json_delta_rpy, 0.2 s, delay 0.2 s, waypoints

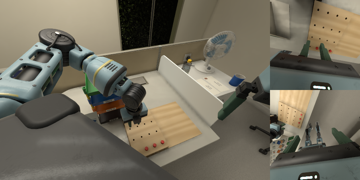R 347 -116 454, 0 0 -100, 0 -100 0, 110. L 349 187 171, 1 2 -100, 80 -61 0, 34. Base. Head 32 44. Camera 129 43 657, 61 38 -69, 53 -85 0

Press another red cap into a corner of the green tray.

{"right": {"position": {"x": -0.1, "y": 0.0, "z": -0.2}, "rotation": {"roll": 0.0, "pitch": 0.0, "yaw": 0.3}}, "left": {"position": {"x": -27.5, "y": -88.0, "z": -105.0}, "rotation": {"roll": -0.8, "pitch": 0.6, "yaw": -0.1}}}
